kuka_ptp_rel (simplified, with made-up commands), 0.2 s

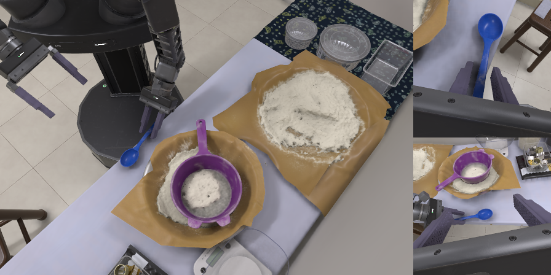R joints -32 8 -16 141 93 16 44, 447 29 294, 43 63 -64, 84 -53 4, 110. L joints 2 55 -31 140 134 61 -11, 414 190 21, 59 -38 -71, -54 -84 0, 34. Torso joints 594. Camera 912 356 932, -46 3 -89, 6 100 0

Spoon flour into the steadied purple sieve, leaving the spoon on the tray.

L: PTP_REL {A1 0.04, A2 0.01, A3 -0.02, A4 -0.01, A5 -0.07, A6 0.04, A7 0.00}
L: GRIP(0.1)
